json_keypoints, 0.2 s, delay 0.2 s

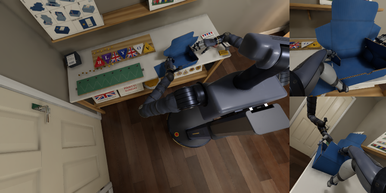R 522 -123 832, 2 64 -77, 2 77 64, 96, tips 16 -12 123, 21 106 124, 4 106 125, -12 107 122, -28 104 103. L 478 101 804, 29 -60 -74, -96 -21 -20, 96, tips 16 16 121, 21 -110 121, 4 -111 123, -13 -111 119, -28 -108 99. Base. Camera -86 407 1806, 33 2 -94, -24 -97 -10
{"right": {"points": [520.3, -200.0, 923.9, 521.2, -167.6, 794.6, 523.7, -78.6, 869.0], "thumb": [15.5, -12.5, 122.9], "index": [20.7, 105.9, 124.0], "middle": [3.8, 106.2, 125.2], "ring": [-12.4, 107.0, 121.7], "little": [-28.1, 103.9, 102.5]}, "left": {"points": [442.9, 173.9, 893.0, 422.2, 89.1, 792.3, 533.2, 113.7, 815.6], "thumb": [15.5, 16.3, 120.8], "index": [21.0, -110.3, 121.5], "middle": [4.0, -110.6, 122.5], "ring": [-12.6, -111.4, 119.3], "little": [-28.0, -108.5, 99.2]}, "base": [0.0, 0.0, 0.000]}

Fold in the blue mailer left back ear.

{"right": {"points": [521.4, -199.6, 923.3, 522.1, -167.2, 794.1, 524.6, -78.3, 868.2], "thumb": [15.5, -12.7, 123.2], "index": [21.2, 105.7, 124.1], "middle": [4.8, 107.2, 125.2], "ring": [-12.8, 107.1, 121.9], "little": [-28.2, 104.7, 102.3]}, "left": {"points": [445.8, 174.5, 887.4, 437.7, 93.3, 789.8, 518.9, 111.2, 804.8], "thumb": [15.7, -20.7, 125.1], "index": [20.1, -92.7, 125.3], "middle": [3.9, -101.4, 123.8], "ring": [-12.6, -106.4, 121.3], "little": [-28.0, -104.5, 102.2]}}
